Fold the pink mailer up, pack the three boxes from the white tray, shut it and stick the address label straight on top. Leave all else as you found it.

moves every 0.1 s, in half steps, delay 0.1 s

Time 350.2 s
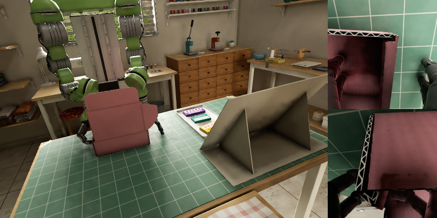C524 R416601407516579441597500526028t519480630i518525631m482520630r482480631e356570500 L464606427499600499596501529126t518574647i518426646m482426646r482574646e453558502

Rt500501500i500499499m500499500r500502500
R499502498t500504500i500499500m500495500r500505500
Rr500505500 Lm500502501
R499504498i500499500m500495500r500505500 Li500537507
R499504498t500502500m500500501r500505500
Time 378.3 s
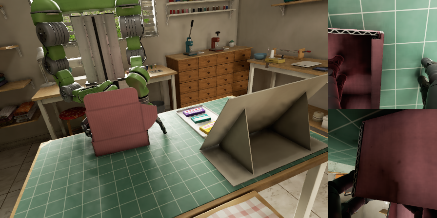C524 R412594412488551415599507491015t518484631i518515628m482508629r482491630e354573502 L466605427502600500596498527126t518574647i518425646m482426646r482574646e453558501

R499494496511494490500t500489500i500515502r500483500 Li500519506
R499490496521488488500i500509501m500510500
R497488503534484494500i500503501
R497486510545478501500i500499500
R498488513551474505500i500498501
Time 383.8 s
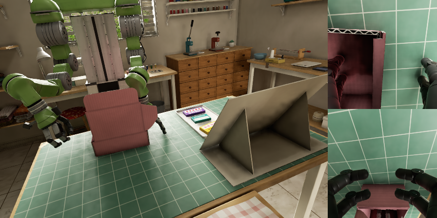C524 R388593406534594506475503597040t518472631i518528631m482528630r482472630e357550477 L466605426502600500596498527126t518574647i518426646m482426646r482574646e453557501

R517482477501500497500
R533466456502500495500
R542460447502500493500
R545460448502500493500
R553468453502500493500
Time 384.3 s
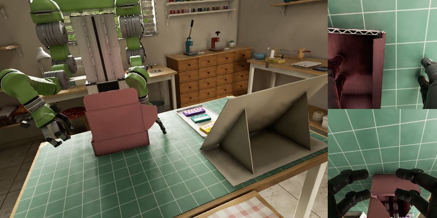C524 R395585398538592507475503597040t518472631i518528631m482528630r482472630e359547468 L466605426502600500596498527126t518574647i518426646m482426646r482574646e453557501

R559478464
R552490492 Li500522506
R542498517 Li500522507
R535502532 Lm500502502
R533502533
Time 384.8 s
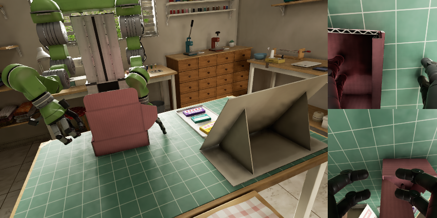C524 R407581394539592508475502597040t518472631i518528631m482528630r482472630e364544461 L466605426502600500596498527126t518574647i518426646m482426646r482574646e453557501

R535502528
R541502519 Lm500502501
R544502510e513498502
R545500501e515494495 Li500522506
R543500495e517494489
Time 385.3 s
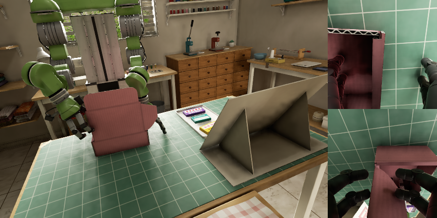C524 R417581400540592508475503597040t518472631i518528631m482528630r482472630e368546465 L466605427502600500596498527126t518574647i518426647m482426647r482574646e453557501

R541500490 Lm500502500
R529500492
R514502497
hold
hold
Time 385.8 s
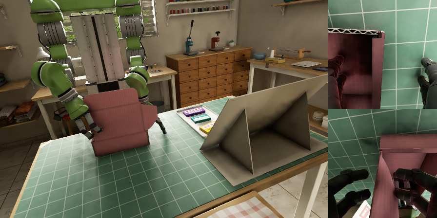C524 R426581400540591508475503597040t518472631i518528631m482528631r482472630e371545462 L466605426502600500596498527126t518574647i518426647m482426646r482574646e453557501

hold
hold
Rt500503500i500497500r500503500 Li500522505
R500500500t500509500i500491500r500508500
Rt500512500i500488500r500512500
Rt500510500i500489500r500512500 Li500522506
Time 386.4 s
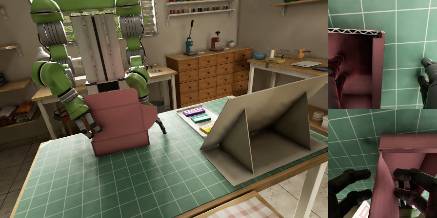C524 R426581400540591508475503597029t518478631i518523631m482528631r482477630e371545462 L466605426502600500596498527126t518574647i518426646m482426646r482574646e453557501

R502502499t500507500i500494500r500505500
Rt500498500i500499500r500501500
Rt500497497i500493495m500489496r500508495
Rt500503494i500485490m500481491r500516490
Rt500509493i500481487m500476488r500521486 Lm500501501
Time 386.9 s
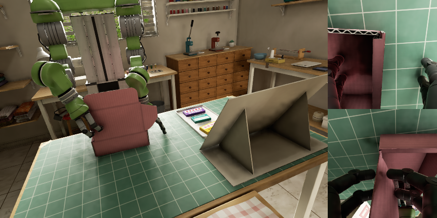C524 R426581400540591508475503597015t518483630i518514630m482528631r482484630e371545462 L466605426502600500596498527126t518574647i518426646m482426646r482574646e453557501

R500500500i500487492m500484492r500519488 Li500522507
Rt500508497i500487494m500490498r500522487
Rt500506498i500489495m500497502r500519489 Li500523507
Rt500504499i500491496m500498502r500517490 Lm500502501
Rt500502499i500493497m500501502r500515491
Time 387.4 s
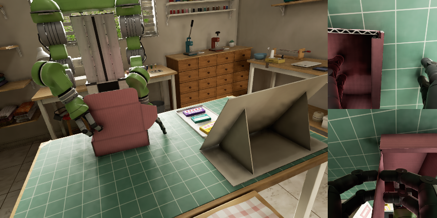C524 R426581400540591507476503597001t519488627i518505626m482508623r482488630e371545463 L466605426502600500596498527126t518574647i518425646m482426647r482574646e453557501

R500500500500500500500t500501500i500494498m500502502r500513493 L500500500500500500500m500502501
Rm500501501r500513492
Rm500501501
R499500503t500502499r500512493 Li500508501m500499499
Li500505501
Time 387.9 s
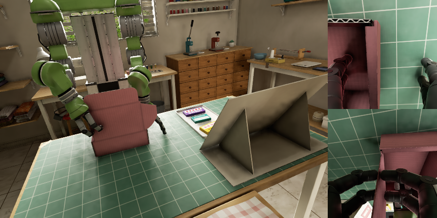C524 R426581399540592506476504597001t519488628i518505626m482510625r482489630e371546463 L466604426499600499596501527119t518574647i518438651m482427647r482574646e454557501

R499500503502498499500t500499500i500498499m500504502r500508495 L501512504501500491500i500502500
R501500502506496500500t500498501i500500501m500506503r500505497 L500524506503498486500i500500501
R503500501508494499500t500497502i500502502m500508503r500504498 L499532509506496481500i500498500
R503500501t500497502i500503502m500506502r500503498 L499536509i500497499
Li500496499
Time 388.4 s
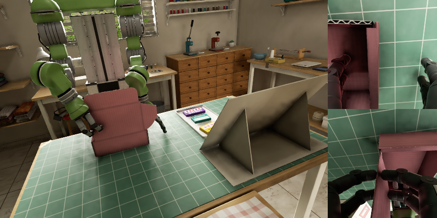C524 R426581400540591510474501597005t519485629i518506627m482517628r482487631e371544461 L467604426504600500596497528122t518574647i518435650m482426646r482574646e453557500

Rt500499500 Li500495499
Rt500501499i500499500m500499500r500507497 L496536508505498485500i500493499
Rt500503499i500497499m500496499r500509496 L494534508i500492498
Rt500504498i500495497m500494497r500511494 Li500491498
Li500490497
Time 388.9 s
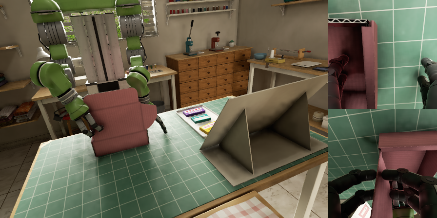C524 R426581400540591510474501597006t519485629i518507628m482519629r482486631e371544461 L467604426502600500596498527125t518574647i518433649m482426646r482574646e454557500

Ri500496498m500497499r500510495 Li500489497
R497500499500500500500 L497500499500500500500i500489496
Rm500500501 Li500491497
Rm500499499 Li500497499
Rt500504499i500493498m500495499r500508497 Li500503501
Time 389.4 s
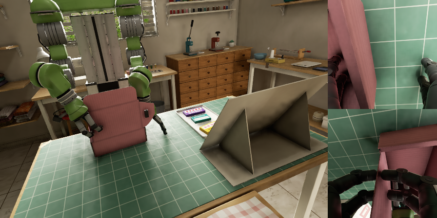C524 R426582399540591510475501597003t519487628i518506627m482515628r482491629e371545461 L467605426500600501596500527126t518574646i518421645m482426646r482574646e454557500

L499496504i500505502
R500498506t500502501i500497500m500499501r500505499 L499502504501498496500
R504498505501500502500t500501501i500498500m500501501r500503499 L497514510503498490500i500503501
R504498505t500500501i500499500m500502500r500502499 L495520510502498489500i500503501
Ri500500501m500503501r500501499 Li500504501
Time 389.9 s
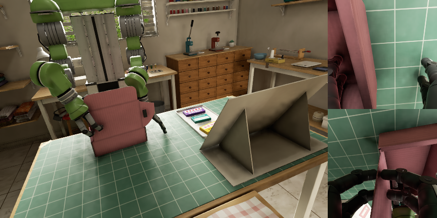C524 R426581400540591510475501597003t519487630i518505629m482514629r482491631e371544462 L467605426505600500596495528126t518574646i518424646m482426646r482574646e453557501

Rm500503501
Rt500500499i500501500r500501499 Li500505502
Ri500501500r500501500 L498520507
Rm500501501 Lm500501501
Ri500501501 Li500506502
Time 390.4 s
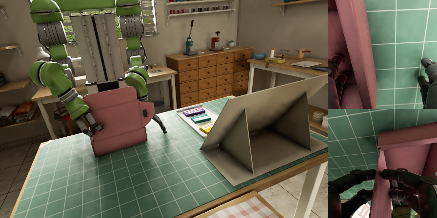C524 R426581400540591510474501597005t519485630i518506629m482518630r482490631e372544462 L467605426504600499596496529126t518574647i518424645m482425646r482574646e453558502

hold
Ri500499500m500499499r500500499 Li500507503
Rt500499500i500500499m500500499r500499499 Li500507503m500501501
Rt500498500i500502499m500501499r500498499 Li500508503
Rt500497500i500503500m500502500r500498500 Li500508503
Rt500497500i500504500m500503500r500497500 Lm500502501
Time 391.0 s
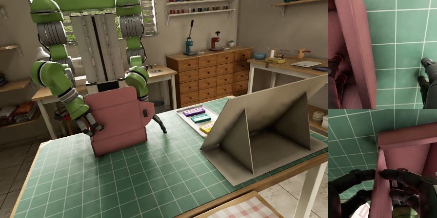C524 R426581400540591510474501597007t519484630i518507629m482519630r482488631e372544462 L467605426504600499596497529126t518574647i518424646m482425646r482574646e453558502

Rt500493500i500512500m500509500r500489500 Li500509504
Rt500489502i500518501m500516503r500485500
Rm500516503
Ri500510501m500513503 Li500510504
hold
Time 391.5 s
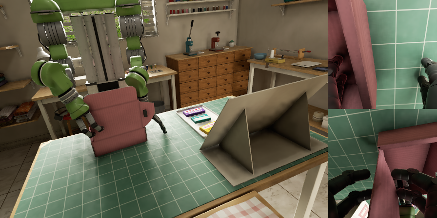C524 R426581400540591510474500597034t519473631i518524630m482534632r482475631e372544462 L467605426503600499596497529126t518574647i518424646m482426647r482574646e453558502

Rt500500499
Rm500499500
Rm500495499 Li500510504
Rm500492497 Li500511504
Rm500491497
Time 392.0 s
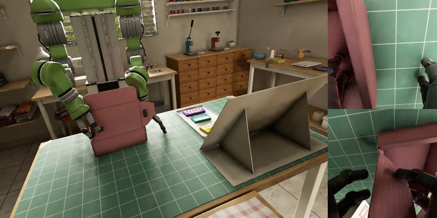C524 R426581400540591510474500597040t519472631i518528631m482539633r482472631e372544462 L466605426503600499596497529126t518574647i518425646m482426647r482574646e453558501

Rm500492498
Rm500494499
R491500499500492500500 Li500511503
R473500495502478499500m500498500
R452500485502474499500 Li500512503
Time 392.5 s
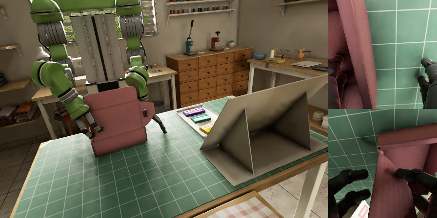C524 R426581400539591511472500596040t519472631i518528631m482529630r482472631e372544461 L466605426503600499596497529126t518574647i518425646m482426647r482574646e453558501

R432500477500482500500 Li500512504m500501500
R420506478
R416514490499498503500
R416524503498500505500
R421530516498500507500
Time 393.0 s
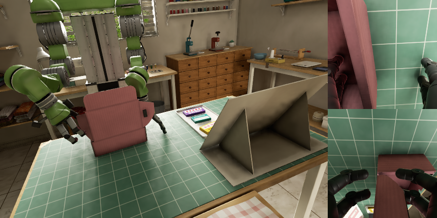C524 R408582396537591516460500591040t519472631i518528631m482528631r482472631e365541459 L466605426503600499596497529126t518574647i518425646m482426646r482574646e453558502

R423536523499500509500
R424538525499500509500 Li500512505m500500501
R438532522498500507500
R468516511
Li500513504
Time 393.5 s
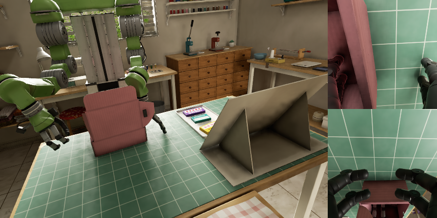C524 R388591401532594514460500592040t519472631i518528631m482528631r482472631e358545468 L466605426503600499596497529126t518574647i518425647m482426647r482574646e453558501

hold
Lm500500499
hold
hold
R499498504 Lm500499500
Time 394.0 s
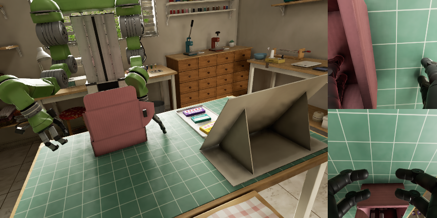C524 R387592401531594514460500592040t519472631i518528631m482528631r482472631e358545468 L466605426503600499596497529126t518574647i518426646m482427647r482574646e453558501

hold
hold
hold
R521482482501500497500
R542464462502500493500 L501522508
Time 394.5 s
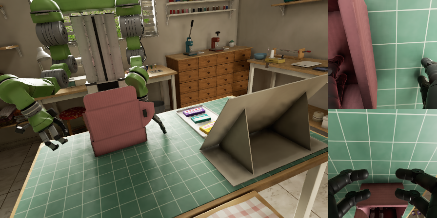C524 R387592402531594514460500592040t519472631i518528631m482528631r482472631e358545468 L466605426503600500596497529126t518574647i518426646m482426647r482574646e453558501

R551456454504498492500 L500524506
R553460458504500492500
R559468464 L501526508
R564480477499500496500
R552490503 L499526509i500514505
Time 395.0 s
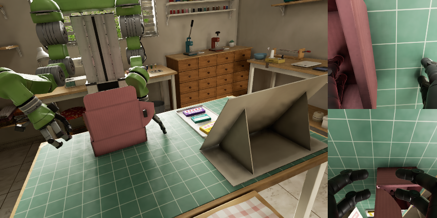C524 R400582391536592517460499591040t519472631i518528631m482528631r482472631e363538455 L466605426503600499596498529126t518574647i518425646m482426647r482574646e453558501

R537496525499500498500
R528500537 L499524509506500487500
R526500537
R529500534 Li500515505
R535500526
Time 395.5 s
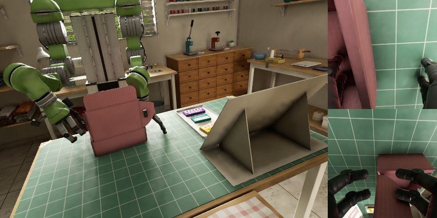C524 R411581397537591516459500591040t519472631i518528631m482528631r482472631e367541458 L467605426502600499596498529126t518574647i518425646m482425646r482574646e453558501

R540502517 Li500515505
R542500510
R544498499 Li500516505
R547500489
R538500480
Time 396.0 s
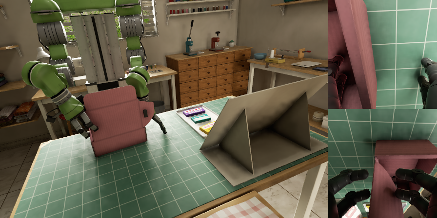C524 R421581401537591517459500591040t519472631i518528631m482528630r482472631e371542460 L466605426502600499596498529126t518574647i518425646m482426647r482574646e453558501

R524500477 Li500516506
R513500478
R507500483
R503500490
R499500498 Li500517505
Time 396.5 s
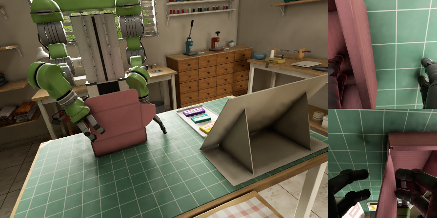C524 R428581396537591517459500591040t519472631i518528631m482529631r482472631e375540454 L466605426502600499596498529126t518574647i518425647m482426647r482574646e453558501

R489500510
R480500520e487502522 Le492510503
R471500521m500498500
R468500518 Lm500500499
R469500509
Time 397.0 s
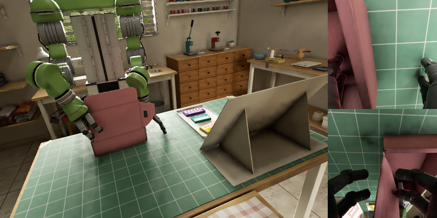C524 R425581398537591516459500591040t519472631i518528631m482529631r482472631e372541458 L466605426502600500596498529126t518574647i518425647m482426647r482574646e453558501

R470500500 Li500517505
R470502494
R471500491 Lm500500501
R471500489m500501500 Li500518505
R470500487
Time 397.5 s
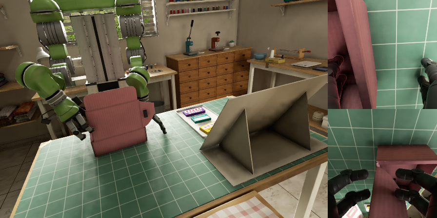C524 R416581399538591517459500591040t519472631i518528631m482527631r482472631e368541459 L466605426502600500596498529126t518574647i518425646m482426646r482574646e453558501

R460500484
R447504483
R430520500499500504500
R416540522496500508500
R410548534496500508500
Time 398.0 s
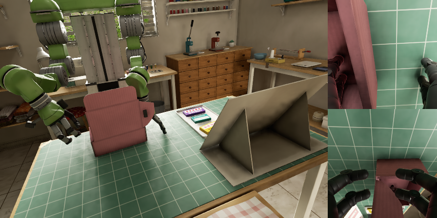C524 R403582396537592516459500591040t519472631i518528631m482528631r482472631e364540459 L466605426502600499596498529126t518574647i518426646m482426647r482574646e453558501

R415546535497500510500
R448530521
Li500518506
R500502500
L501526508
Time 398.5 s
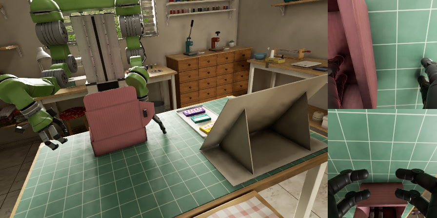C524 R386591402532594514460500591040t519472631i518528631m482528631r482472631e358545468 L466605426502600499596498529126t518574647i518426646m482426647r482574646e453558501

hold
Rt500491505i500510506m500509506r500491506
Rt500468509i500534511m500534511r500466511
Rt500445504i500559505m500559505r500441505
Rt500443493i500561492m500561492r500439492
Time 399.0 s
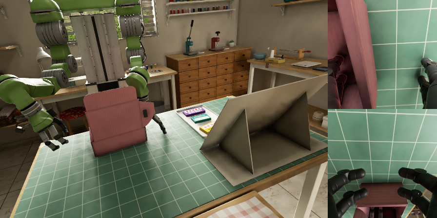C524 R387591402532594514459500591063t519460637i518539638m482539638r482461638e358545468 L466605426502600499596498529126t518574647i518426647m482426647r482574646e453558501

Rt500459487i500540488m500540488r500460488
Ri500520489m500520489r500480489
Rt500492495 Li500519506
hold
hold
